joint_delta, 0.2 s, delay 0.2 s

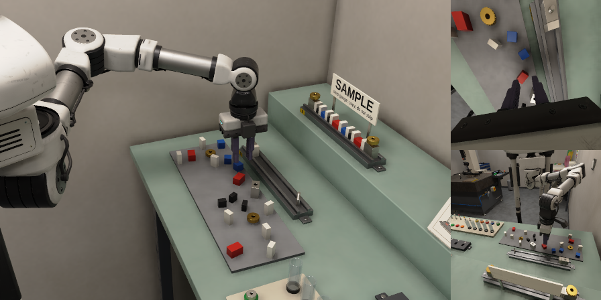R joints -49 106 98 98 75 80 -112, 767 8 81, 2 0 -100, 91 -41 1, 26. Torso joints 629. Base. Camera 5 -752 751, 58 63 -52, 74 -67 1

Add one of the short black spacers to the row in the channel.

R455524474690504468387500 T501 B500500500
